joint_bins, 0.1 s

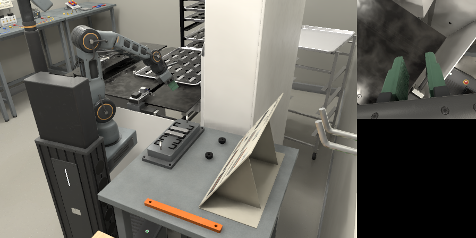R joints 31 -8 130 -24 30 40, 375 -233 1021, 32 -43 -85, -80 -60 0, 27. Torso joints 448. Base. Camera -981 -821 1660, 80 34 -49, 37 -93 -3

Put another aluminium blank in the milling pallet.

116 131 126 126 128 132 72 128 128 128 128
